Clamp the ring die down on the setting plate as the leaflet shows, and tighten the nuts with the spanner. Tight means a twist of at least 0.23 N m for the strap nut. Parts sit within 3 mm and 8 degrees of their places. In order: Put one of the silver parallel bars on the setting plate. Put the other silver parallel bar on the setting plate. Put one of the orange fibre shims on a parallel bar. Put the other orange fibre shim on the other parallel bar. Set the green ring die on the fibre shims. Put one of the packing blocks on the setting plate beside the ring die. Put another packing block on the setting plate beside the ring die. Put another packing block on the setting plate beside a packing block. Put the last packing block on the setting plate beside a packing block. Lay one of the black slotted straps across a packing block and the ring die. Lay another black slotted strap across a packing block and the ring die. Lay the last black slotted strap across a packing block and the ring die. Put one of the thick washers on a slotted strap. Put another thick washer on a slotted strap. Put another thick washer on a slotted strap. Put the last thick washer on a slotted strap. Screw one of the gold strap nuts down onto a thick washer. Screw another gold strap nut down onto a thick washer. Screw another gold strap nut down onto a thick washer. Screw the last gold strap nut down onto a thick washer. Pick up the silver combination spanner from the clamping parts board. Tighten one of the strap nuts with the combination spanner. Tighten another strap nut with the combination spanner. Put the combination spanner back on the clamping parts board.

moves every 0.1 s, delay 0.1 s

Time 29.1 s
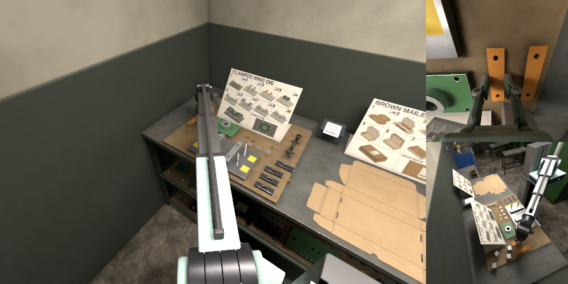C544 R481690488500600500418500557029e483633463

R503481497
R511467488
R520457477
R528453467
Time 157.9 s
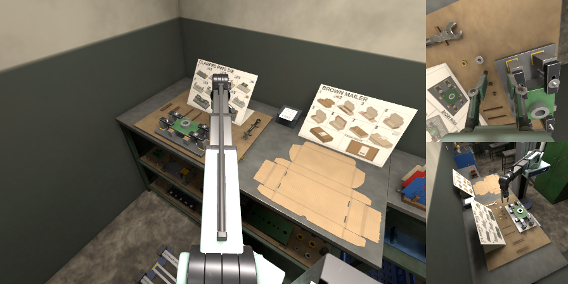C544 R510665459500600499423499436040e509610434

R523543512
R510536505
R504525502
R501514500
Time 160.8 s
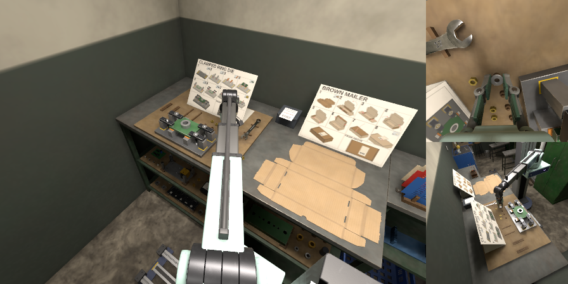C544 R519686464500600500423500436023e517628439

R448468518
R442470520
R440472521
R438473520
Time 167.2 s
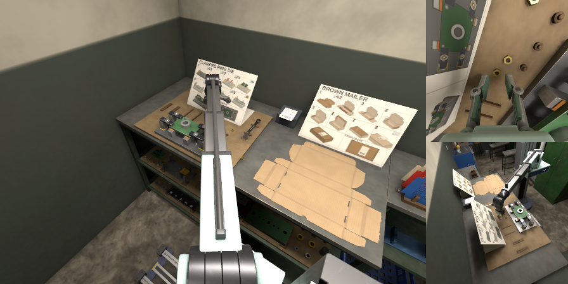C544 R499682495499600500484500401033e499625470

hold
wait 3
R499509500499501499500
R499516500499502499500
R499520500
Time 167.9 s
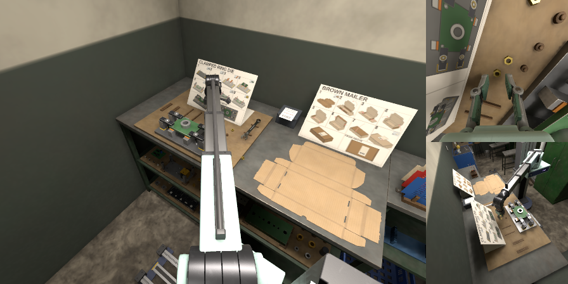C544 R499683495500600500485500401033e499626470

R500517500
R500511499500501500500
hold
hold
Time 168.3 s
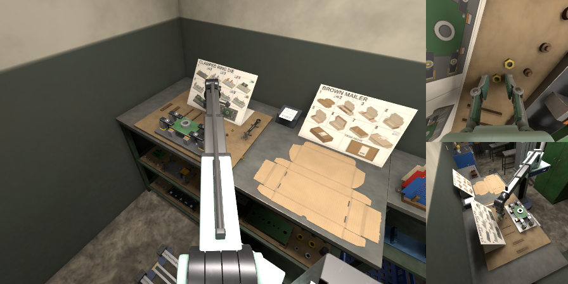C544 R498689495500600500483500401033e499631470

R500501500500500500475
hold
hold
hold
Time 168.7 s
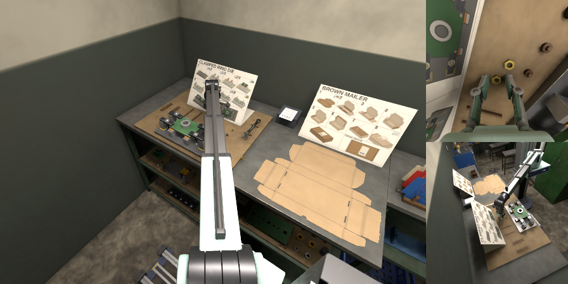C544 R498689495500600500482500402032e499631470

hold
hold
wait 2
R500491500500498500500
R499483500500495500500
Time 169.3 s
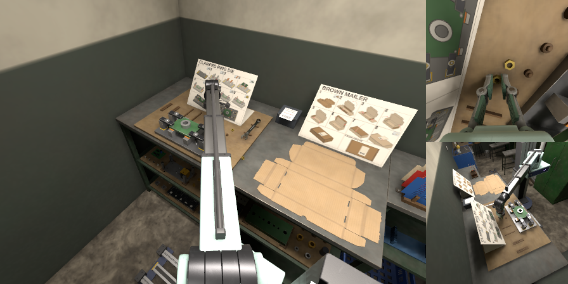C544 R498689495500600500483500402016e499631470

R495476499500484500500
R488475498500472500500
R476473496500462500500
R465473493500458500500
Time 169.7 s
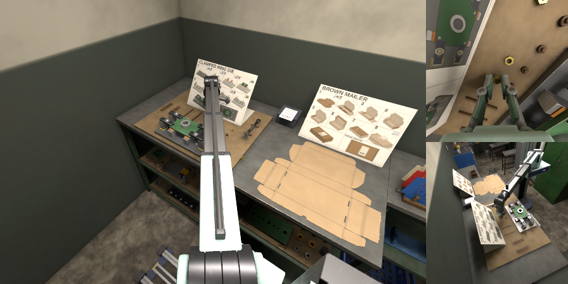C544 R497683495500600500498500400016e497626470

R453472491500459500500
R445473489500460500500
R442475489499459500500
R443478489499458500500
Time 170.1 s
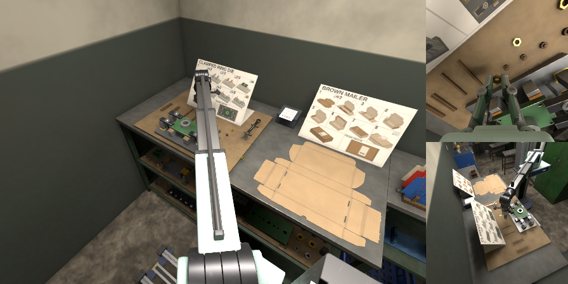C544 R483674492501600500544500410016e485618467

R445479490499457501500
R446480490500457501500
R445480490500459501500
R445482489500461500500
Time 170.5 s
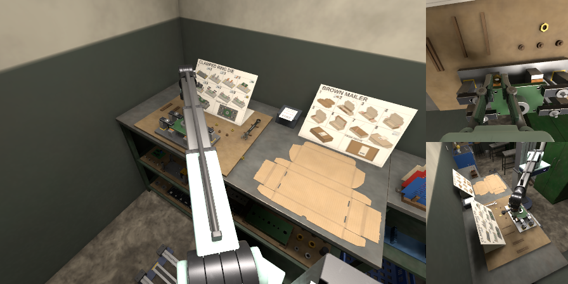C544 R464666489501600500581499441016e469611465

R456487491500465500500
R470494494500470500500
R484502497500479501500
R494506499500488501500
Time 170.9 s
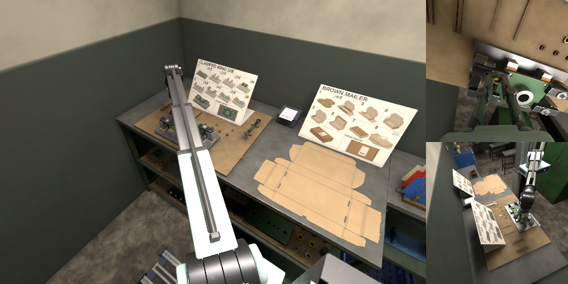C544 R449662486501600500598499479016e455607462

R498507500
R500504500500498500500
hold
R500500500
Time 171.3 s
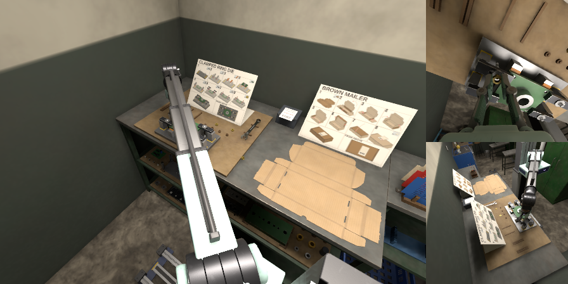C544 R447663486500600500600500490016e454609462

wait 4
R501500499
R501501499
R501502499
R500503500
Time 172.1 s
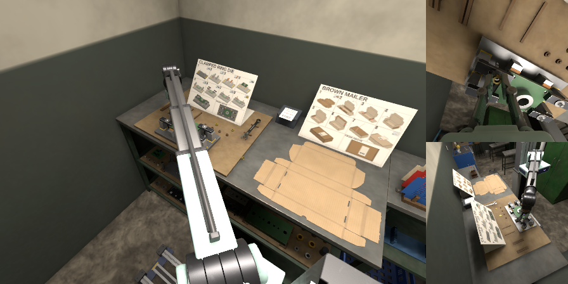C544 R447664485500600500600500490016e454609461

R500504500
hold
hold
R500502500500524500504
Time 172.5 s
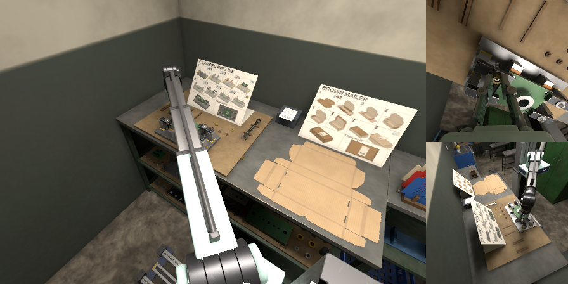C544 R447664486500600500600500490016e454609462

R500502500500549500500
R500501500500568500500
R500501500500575500500
R500501500500577500500
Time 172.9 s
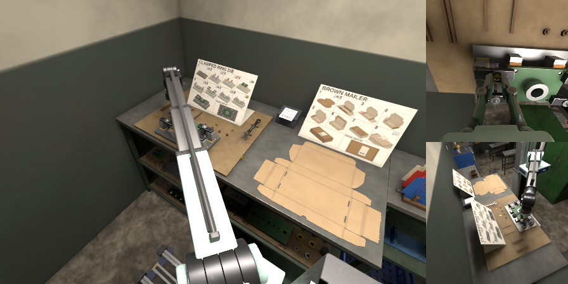C544 R447664486500600500581500442016e454609462

R500501500500578500500
R500501500500578500500
R500501500500578500500
R501501500500578500500
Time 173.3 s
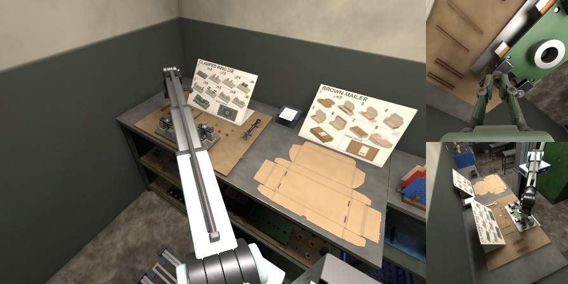C544 R447664486500600500506500400016e454609461

R501501500500578500500
R501501499500577500500
R500501499500577500500
R500501499500577500500
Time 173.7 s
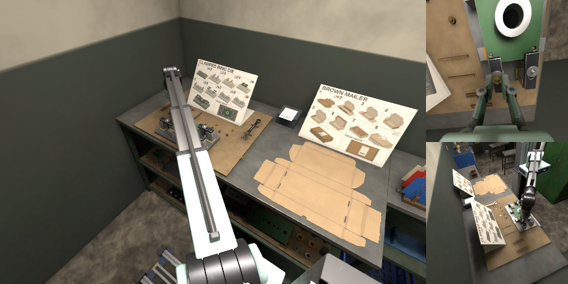C544 R447664486500600500426500433016e454609462

R500501499500578500500
R500501499500578500500
R500502499500578500500
R500502499500577500500
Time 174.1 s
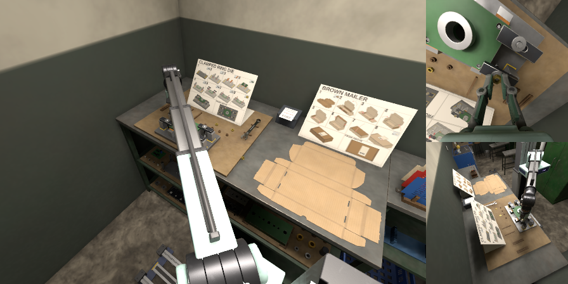C544 R447664486500600500401500515016e454609461

R500502499500577500500
R500502499500577500500
R500502499500577500500
R500502499500578500500
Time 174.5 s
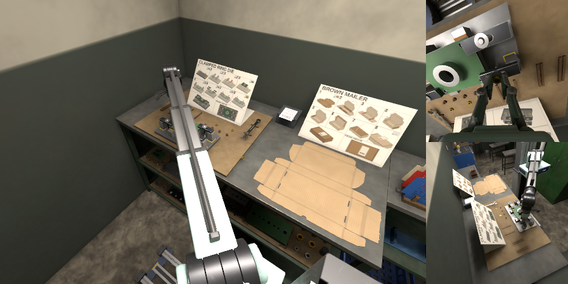C544 R447665486500600500449500586016e454610462

R500501499500578500500
R500501499500578500500
R500501499500575500500
R500501500500566500500
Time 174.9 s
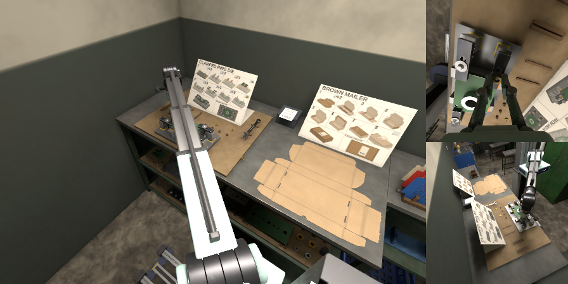C544 R448665486500600500535500594016e454610461

R500501500500555500500
R500500500500539500500
R500500500500525500510
R500500500500513500508
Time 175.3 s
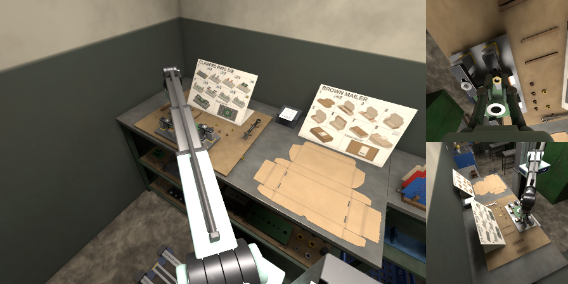C544 R448665486500600500582500557016e454610462

hold
hold
hold
hold
R500500500500475500500
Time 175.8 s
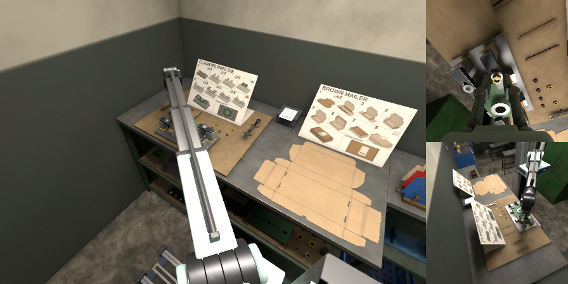C544 R448665485500600500586500551024e454610461

R500500500500450500500
R500500500500432500500
R500500500500425500500
R500500500500423500500
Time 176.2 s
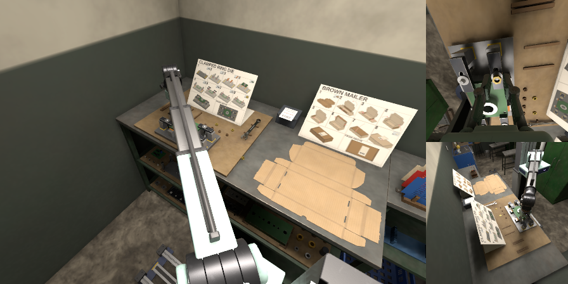C544 R448665485500600500557500582024e454610461

R500500500500422500500
R500500500500422500500
R500500500499422500500
R500500500499422500500
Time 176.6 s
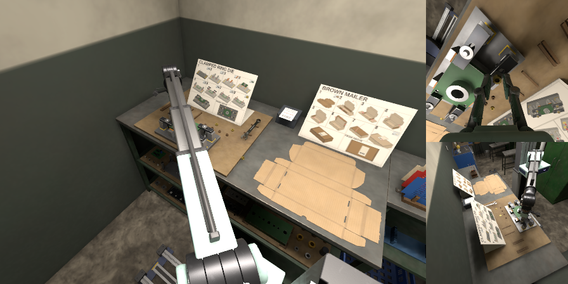C544 R448665485500600500472500596024e454610461

R500500500500422500500
R500500500500422501500
R500500500500423500500
R500500500500423500500
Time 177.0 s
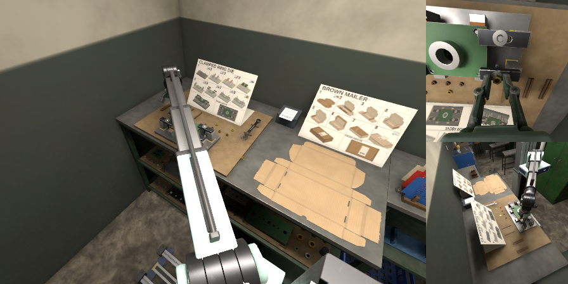C544 R448665485500600500408500539024e454610461

R500500500500422500500
R500500500500422500500
R500500500500422500500
R500500500500422500500
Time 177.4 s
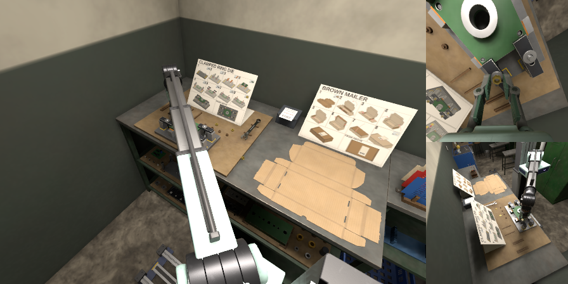C544 R448665485500600500412500453024e454610461

R500500500500422500500
R500500500500422500500
R500500500500422500500
R500500500500422500500
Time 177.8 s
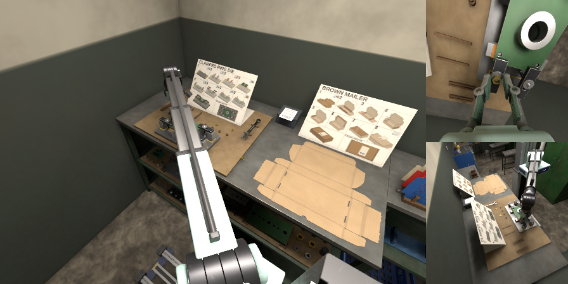C544 R448665485500600500482500402024e454610461

R500500500500424500500
R500500500500433500500
R500500500500445500500
R500500500500462500500
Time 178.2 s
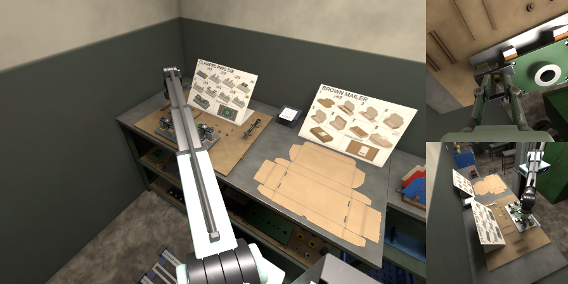C544 R448665485500600500563500422024e454610462

R500500500500475500487
hold
hold
hold
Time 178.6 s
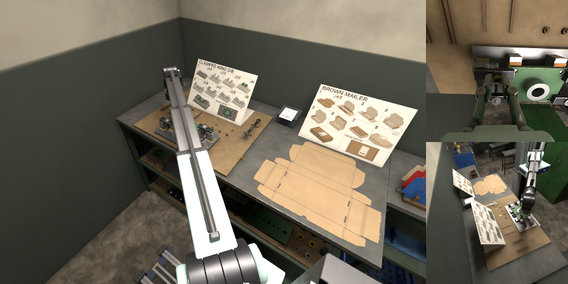C544 R447665486500600500586500449017e454610462

hold
R500500500500500500494
hold
hold
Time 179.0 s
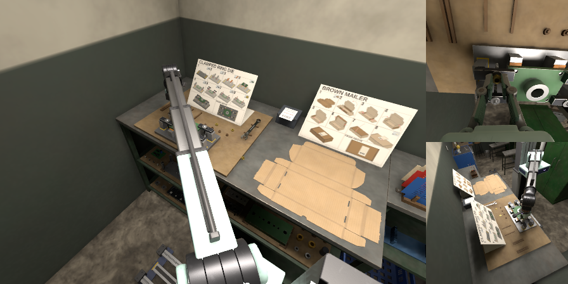C544 R447665485500600500587500451016e454610462

R500500500500525500500
R500500500500549500500
R500500500500568500500
R500500500500575500500
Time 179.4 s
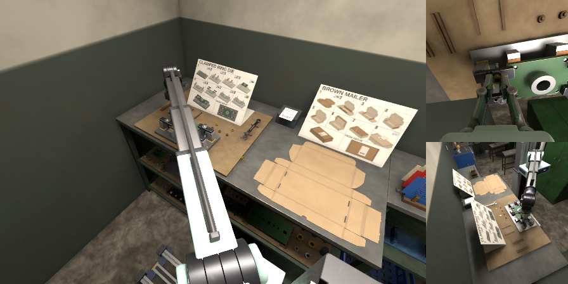C544 R447665486500600500567500426016e454610462

R500500500500577500500
R500500500500578500500
R500500500500578500500
R500500499500578500500
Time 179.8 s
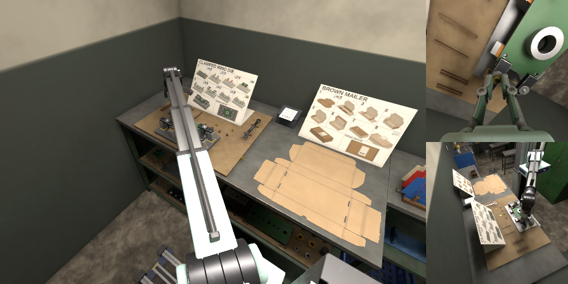C544 R447665486500600500485500401016e454610461

R500500499499578500500
R500500499499578500500
R500500499499578500500
R500500499500578500500
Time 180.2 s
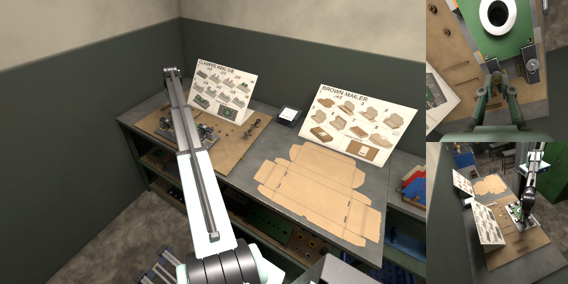C544 R447665486500600500413500450016e454610461

R500500499500578500500
R500500499500578500500
R500500499499577500500
R500500499499577500500
